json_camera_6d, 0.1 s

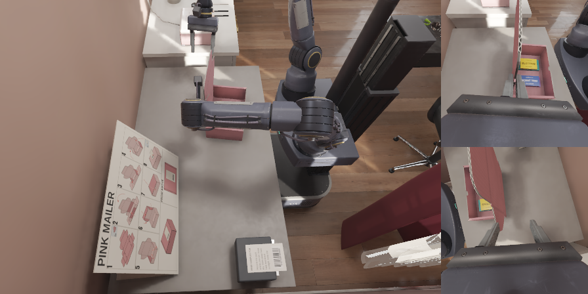R -73 -389 996, -7 83 55, -99 -13 6, 66. L -54 -153 899, 9 -27 96, 99 12 -6, 5. Base. Camera 878, 1 -51 -86
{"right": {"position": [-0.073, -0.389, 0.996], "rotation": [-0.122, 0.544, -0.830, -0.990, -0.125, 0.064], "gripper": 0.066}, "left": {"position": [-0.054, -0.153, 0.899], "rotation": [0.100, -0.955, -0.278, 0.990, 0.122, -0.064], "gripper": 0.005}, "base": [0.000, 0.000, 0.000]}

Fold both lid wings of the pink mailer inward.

{"right": {"position": [-0.073, -0.372, 1.025], "rotation": [-0.122, 0.552, -0.825, -0.990, -0.129, 0.060], "gripper": 0.067}, "left": {"position": [-0.054, -0.153, 0.900], "rotation": [0.101, -0.956, -0.277, 0.991, 0.122, -0.060], "gripper": 0.000}, "base": [0.000, 0.000, 0.000]}
